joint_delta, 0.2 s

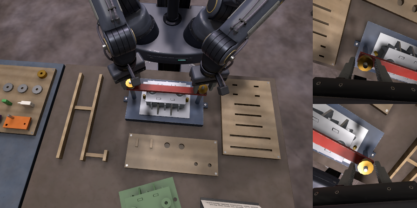R joints -25 19 -6 109 -20 60 -4, 396 -128 133, 0 0 -100, 57 -82 0, 45. L joints 9 23 36 109 -34 66 59, 395 132 131, 0 0 -100, 27 -96 0, 45. Torso joints 484. Base. Camera 765 11 801, -40 -5 -91, -10 100 -2

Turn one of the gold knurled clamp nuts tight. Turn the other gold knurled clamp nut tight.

R541500549500483505246500 L455490442500522487745500 B500500500
